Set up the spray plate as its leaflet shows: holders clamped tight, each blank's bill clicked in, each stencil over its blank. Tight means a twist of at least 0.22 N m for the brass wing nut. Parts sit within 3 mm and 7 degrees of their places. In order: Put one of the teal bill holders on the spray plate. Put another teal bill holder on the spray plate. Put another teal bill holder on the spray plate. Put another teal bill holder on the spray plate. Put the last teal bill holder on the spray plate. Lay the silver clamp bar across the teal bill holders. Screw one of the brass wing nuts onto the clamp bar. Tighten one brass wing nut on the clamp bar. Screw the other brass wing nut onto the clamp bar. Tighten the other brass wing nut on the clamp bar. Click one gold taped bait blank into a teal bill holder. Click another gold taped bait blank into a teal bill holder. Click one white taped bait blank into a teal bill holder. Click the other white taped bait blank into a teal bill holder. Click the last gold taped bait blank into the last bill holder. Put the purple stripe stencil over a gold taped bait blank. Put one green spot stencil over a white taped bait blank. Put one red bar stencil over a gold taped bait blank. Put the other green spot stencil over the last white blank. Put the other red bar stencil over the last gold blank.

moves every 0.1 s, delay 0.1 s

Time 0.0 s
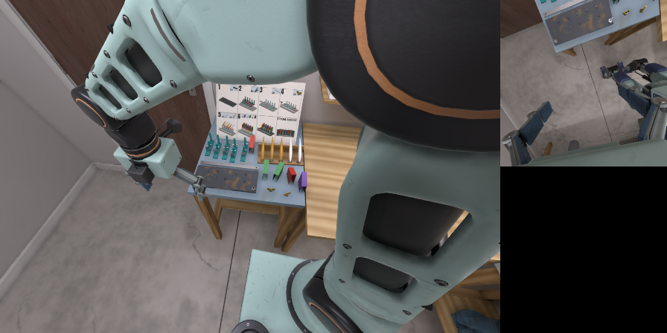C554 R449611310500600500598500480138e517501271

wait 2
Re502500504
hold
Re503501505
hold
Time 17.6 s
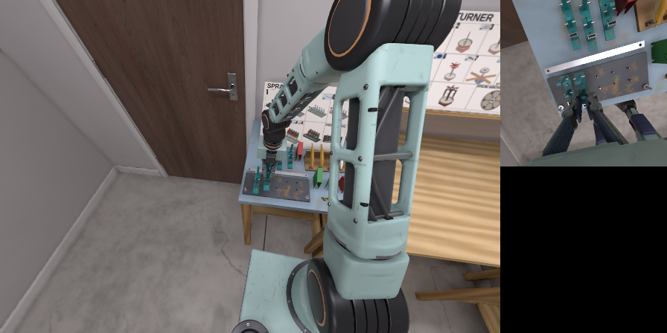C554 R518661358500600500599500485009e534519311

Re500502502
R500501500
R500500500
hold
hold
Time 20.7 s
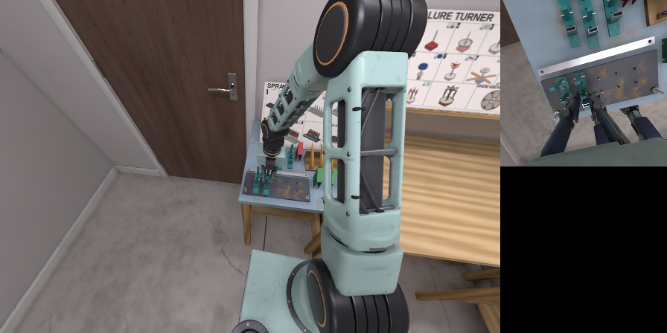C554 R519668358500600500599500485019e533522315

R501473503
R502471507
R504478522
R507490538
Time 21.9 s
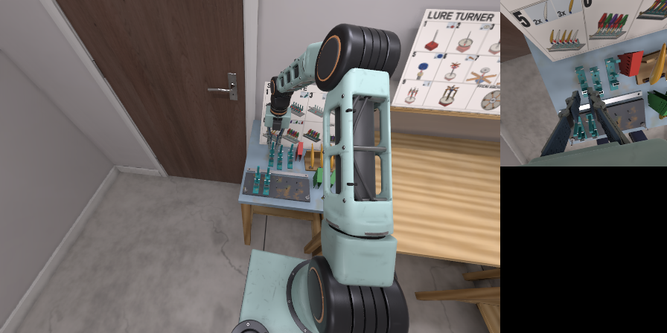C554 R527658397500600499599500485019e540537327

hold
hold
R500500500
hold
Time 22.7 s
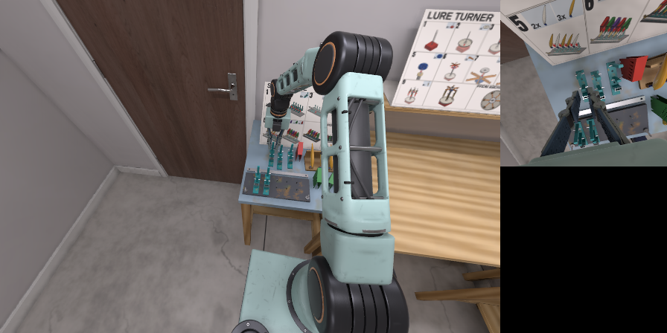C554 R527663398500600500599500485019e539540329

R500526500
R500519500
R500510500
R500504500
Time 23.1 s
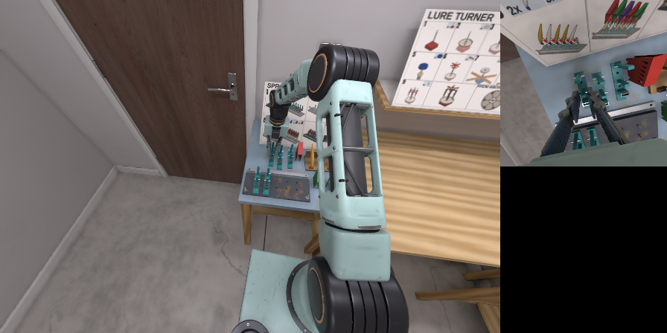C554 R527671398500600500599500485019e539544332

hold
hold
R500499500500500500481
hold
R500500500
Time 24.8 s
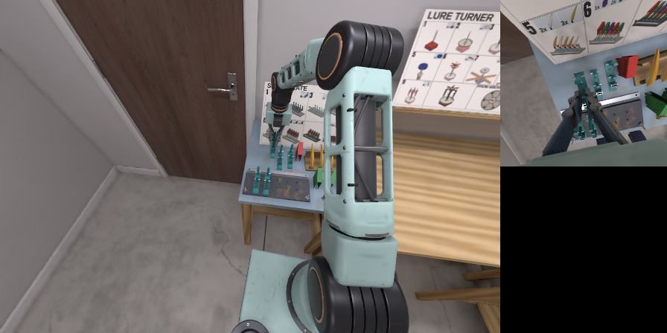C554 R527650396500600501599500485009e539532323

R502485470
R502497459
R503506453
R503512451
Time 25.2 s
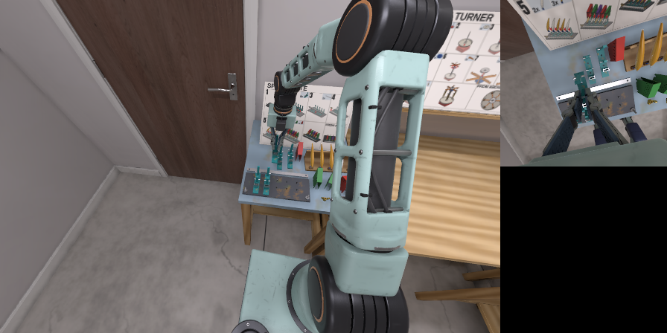C554 R528647382500600501599500485009e540523316

R503515451
R503519455e502491488
R503523462e501497496
R502525474e499503505
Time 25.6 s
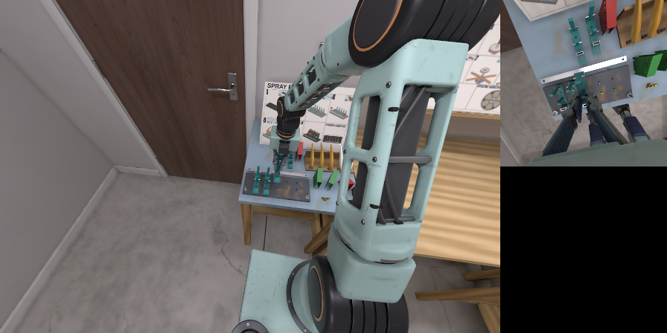C554 R529656360500600501599500485009e540516308

R501523486e498508510
R500516495e499508509
R500508499e499504505
Re499502502
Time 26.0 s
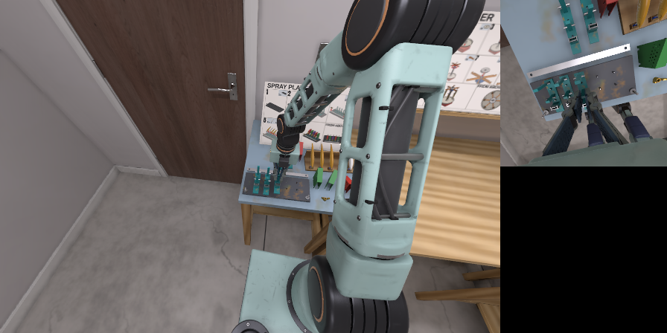C554 R529664356500600500599500485009e540519311

hold
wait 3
R500501500
R499503501
R499505501
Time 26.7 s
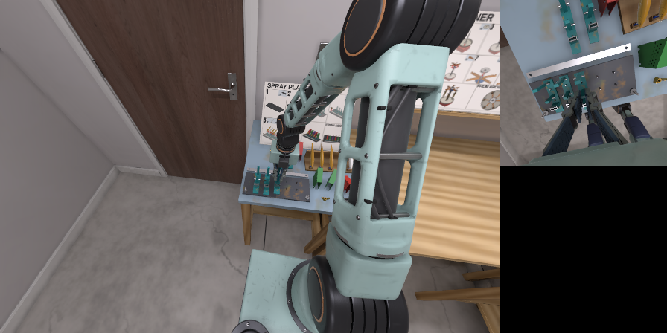C554 R529664356500600500599500485009e539519312

R500505501
R501504500
R500504500
R500505500
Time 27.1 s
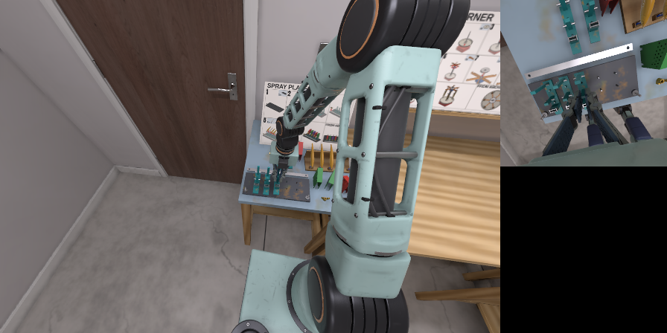C554 R529666357500600500599500485009e539521313

R500505500
R500504500
R500504500
R500504500
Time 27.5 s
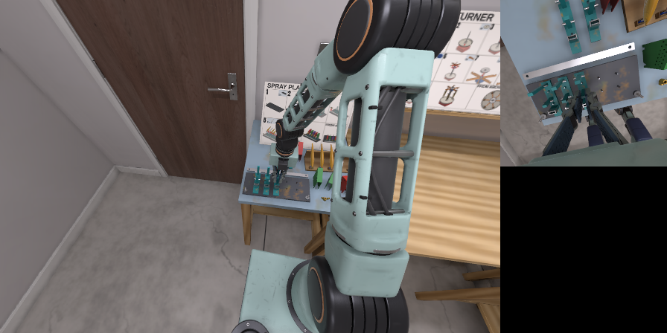C554 R529668357500600500599500485009e539522315

hold
R500500500
hold
hold
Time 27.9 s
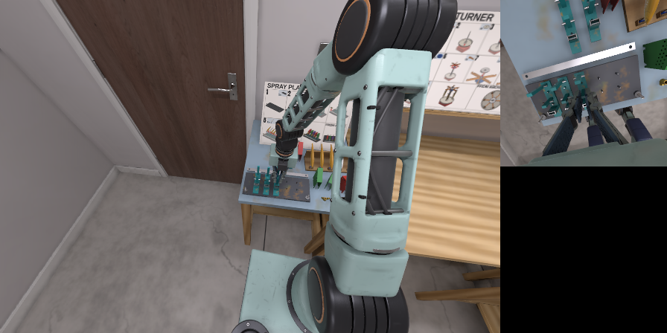C554 R529668357500600500599500485009e539522315

hold
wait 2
R500500500500500500515
R500500500500500499510
hold
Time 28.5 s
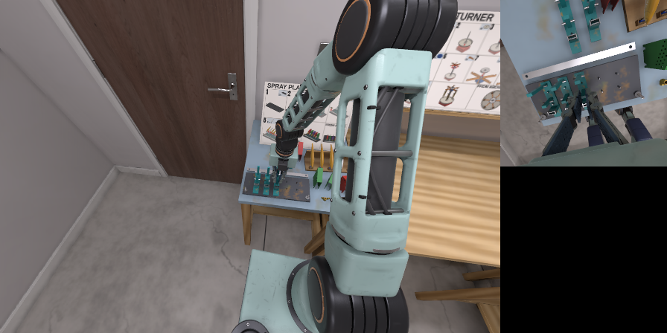C554 R529668357500600500599500485015e539522315

hold
hold
hold
R500492500
R500483501
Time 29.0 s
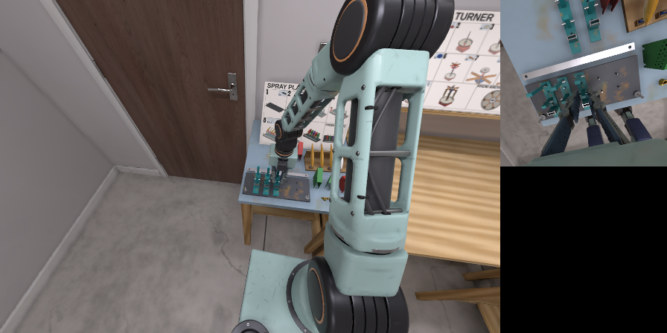C554 R529668357501600500599499485019e538522314

R501474504
R502471510500500501509
R504476521
R507485532
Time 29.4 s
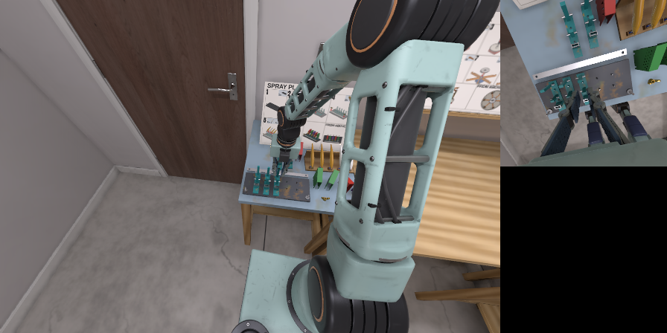C554 R530656362500600501599500485026e540516309

R508495542
R509501548
R510504549
R510506547
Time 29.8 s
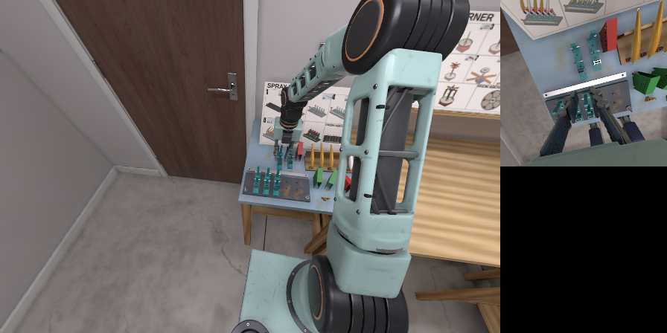C554 R534655381500600499599500485028e543525318

R508509536
R505510524
R503508512
R501505504
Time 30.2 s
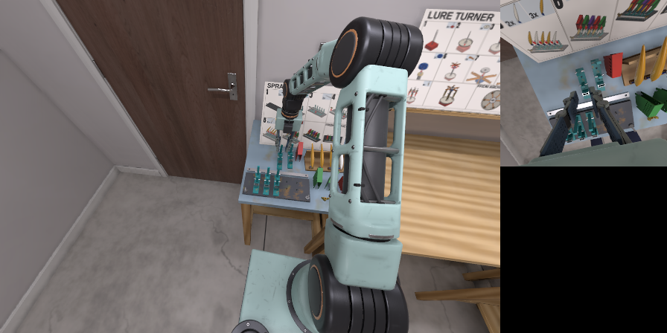C554 R537658393500600499599500485028e544533324

hold
hold
hold
R500508500
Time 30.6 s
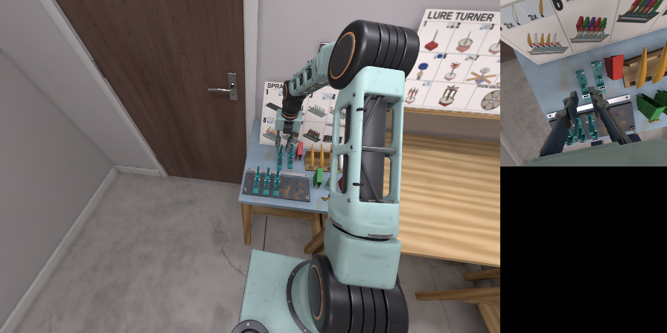C554 R537659393500600500599500485028e544534325

R500517500
R499524500
R499525500
R500519500501500499500
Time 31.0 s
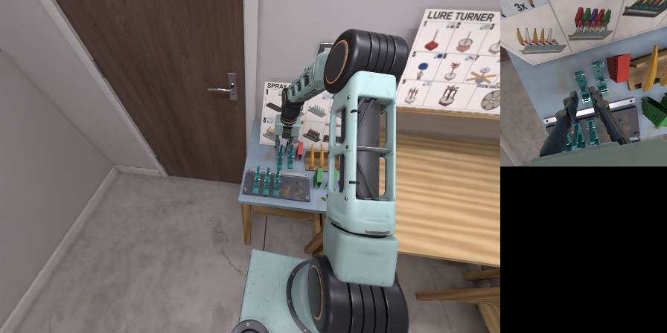C554 R537668393500600500599500485028e544539328

R500511500
hold
hold
R501500500
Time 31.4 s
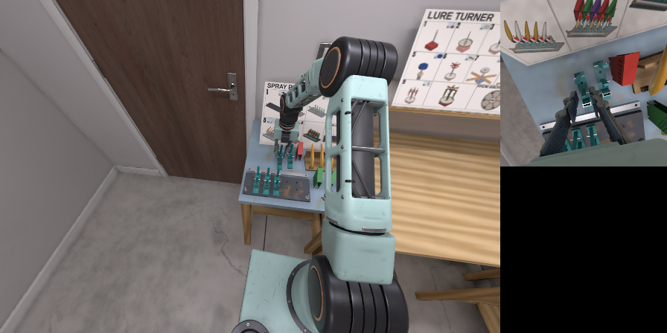C554 R537671393501600501599499485028e543541329

R500500500500500500472
hold
hold
hold
hold
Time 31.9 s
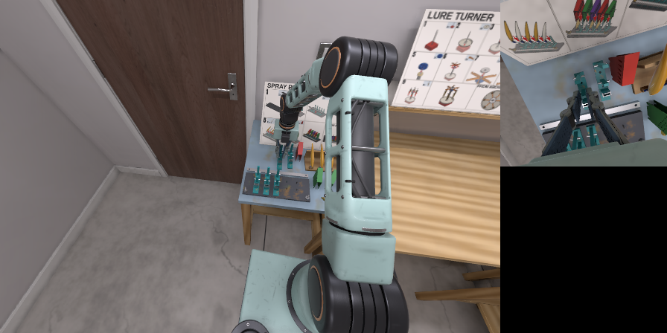C554 R537671393501600501599499485009e543540329

hold
hold
hold
R500492500
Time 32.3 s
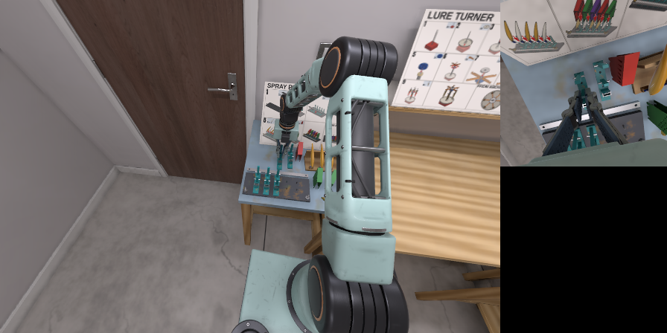C554 R537671393501600501599499485009e543540329

R500483500
R500470500
R500462499
R501463493
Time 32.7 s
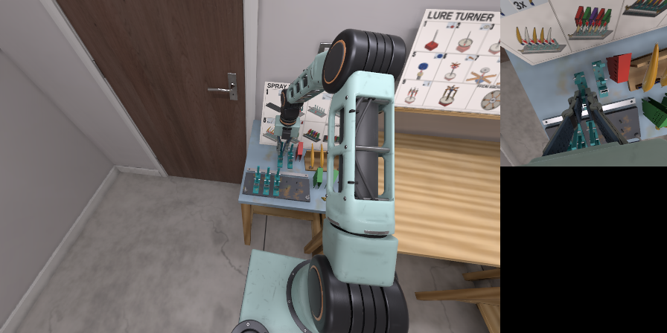C554 R537662393501600501599499485009e543533324

R501468485
R502477474
R504484463499500501500
R505492455
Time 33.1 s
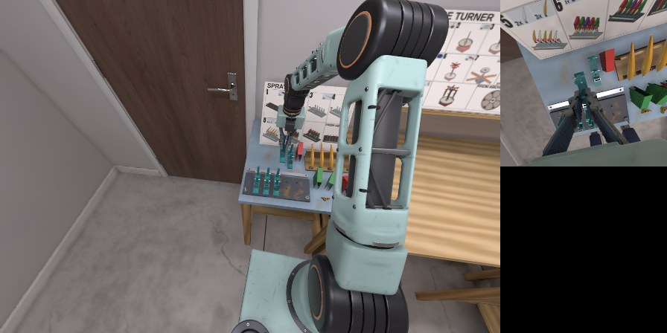C554 R538649384501600501599499485009e544522314

R505498452
R504506453
R504512457
R504519466
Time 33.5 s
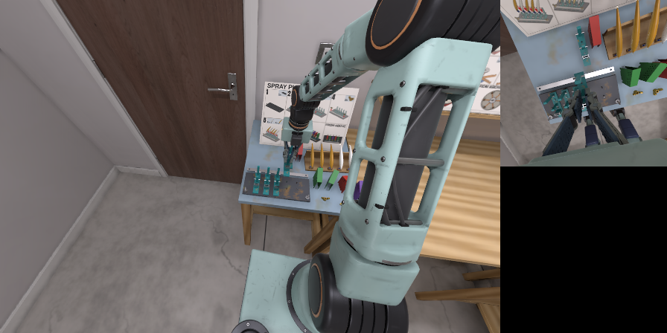C554 R539650364500600501599500485009e544514304

R503525476
R501526488
R500523496
R500516499
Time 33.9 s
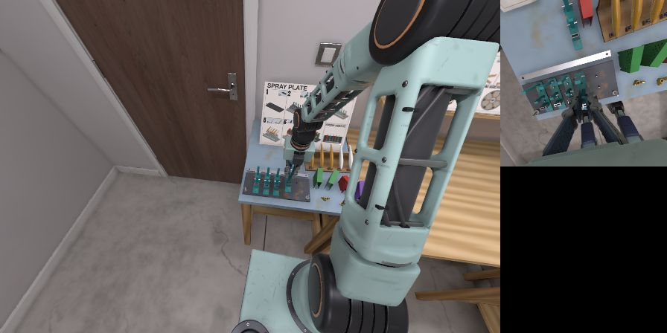C554 R540660355500600500599500485009e545517308

R500508500
R500502500
hold
hold
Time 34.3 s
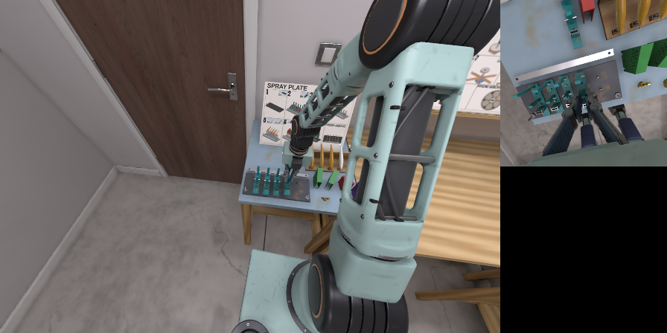C554 R540663355500600500599500485009e545518310

hold
R500501500
R500503500
R500504501
R500505501
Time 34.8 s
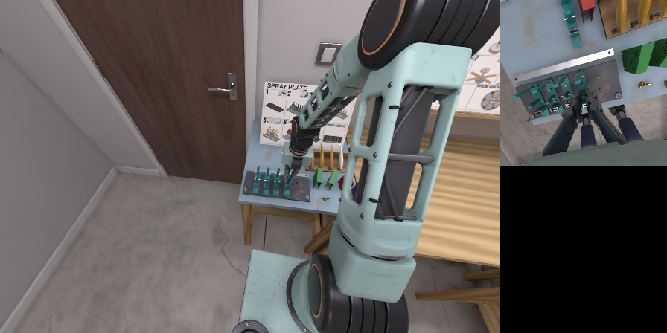C554 R540665355500600500599500485009e545519311

R500505500
R500504500501500500500
R500504500
R500505500
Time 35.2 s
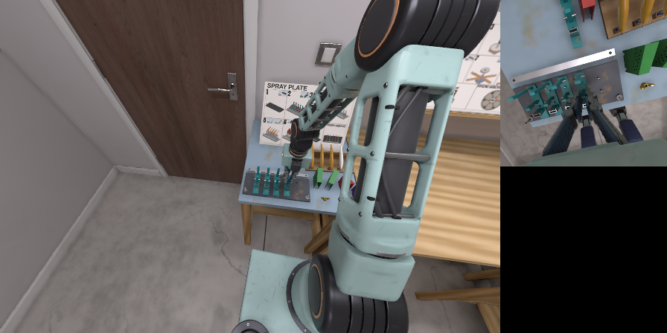C554 R540667355500600501599500485009e544520312

R500505500
R500505500
R500503500
R500500500
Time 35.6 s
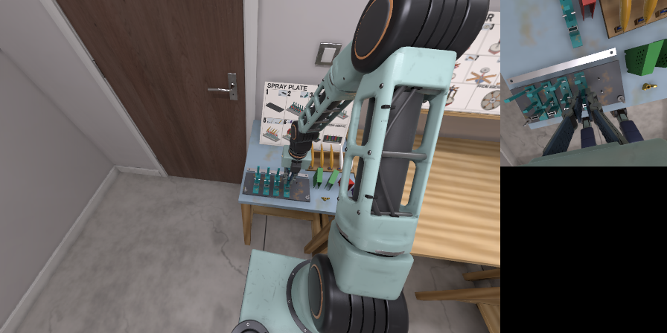C554 R540668355500600501599500485009e544521313

hold
hold
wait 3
R500500500500500500514
R500500500500500500510
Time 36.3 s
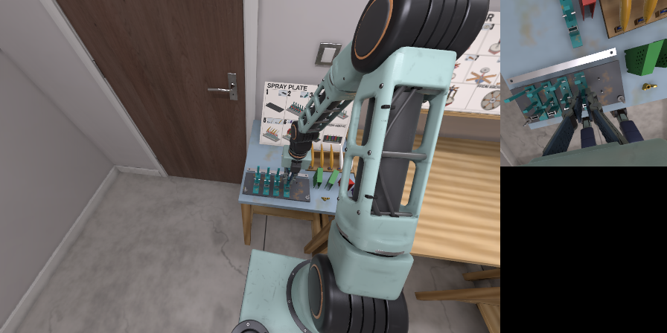C554 R540668355500600501599500485009e544521313

hold
hold
hold
hold
R500492500
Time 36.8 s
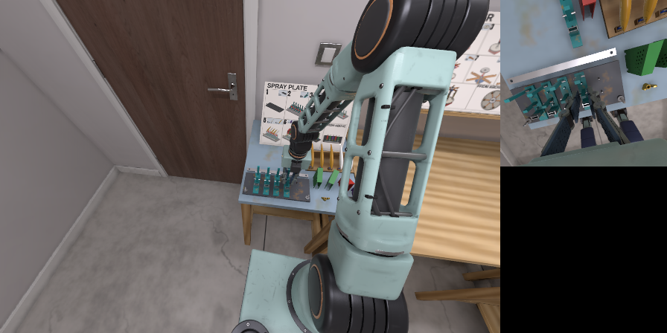C554 R540668355500600501599500485019e544521313

R500482501
R501473504
R503470510
R505475522
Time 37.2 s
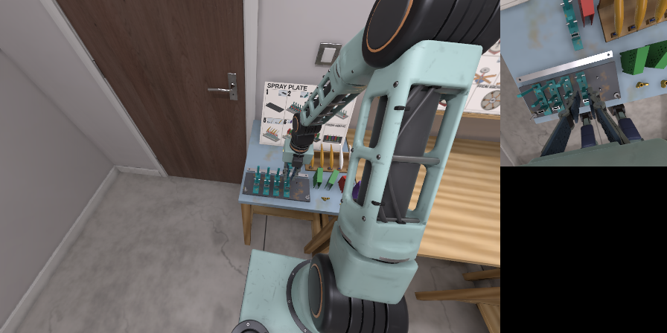C554 R541658357500600501599500485019e545515307

R507482534499500500497
R509491544
R511497550
R511501551
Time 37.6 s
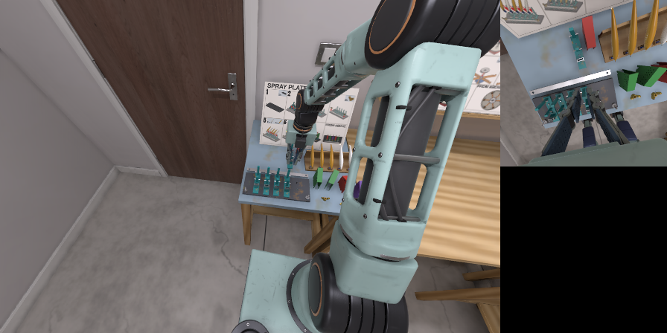C554 R545652375500600500599500485016e547521313

R511503551
R511503551
R510503549
R508505538501500500500
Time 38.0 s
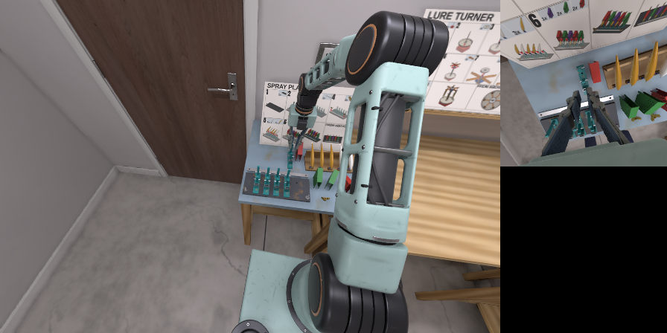C554 R550654397500600499599500485016e549535324

R506507526
R503507514
R501505505
hold
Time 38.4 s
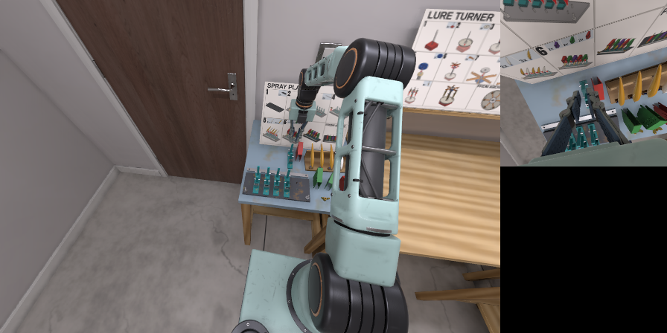C554 R551656404500600500599500485016e550541329

hold
hold
R500506500
R499513500500500499500
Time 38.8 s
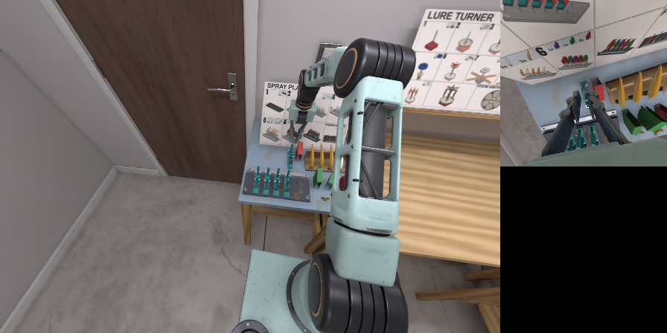C554 R552657404500600500599500485016e550542329

R499518500
R500519500
R500514500
R500508500
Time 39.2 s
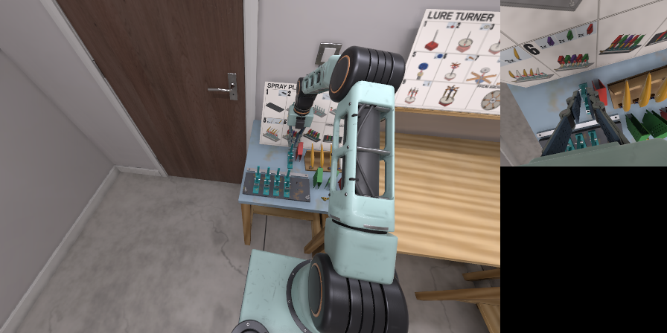C554 R551664404501600500599499485016e550545331

R500504500
hold
hold
R500499500500500500484
hold
